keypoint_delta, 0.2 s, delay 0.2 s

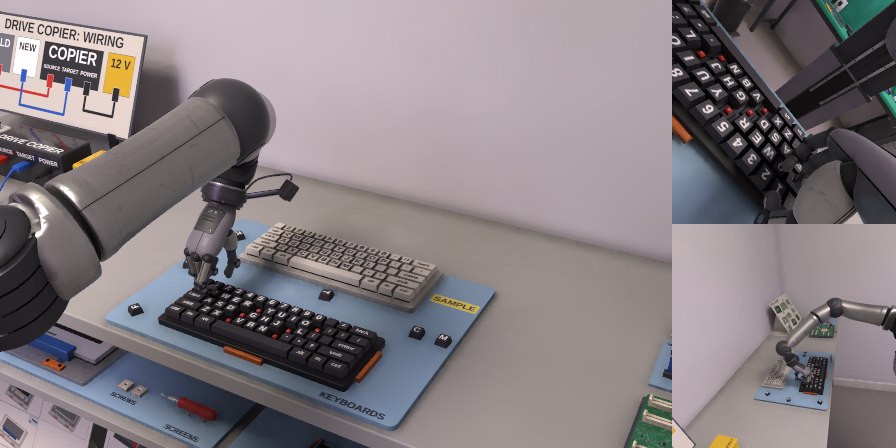R -181 638 983, 4 100 8, -51 9 -86, 14, tips 14 21 91, 14 59 93, 5 36 62, -8 34 55. Base. Camera 671, -1 48 88, 100 2 0

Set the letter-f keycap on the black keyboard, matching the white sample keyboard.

R439476493504503484483499489t500500500i500501499m500500500r500500499 B500500500
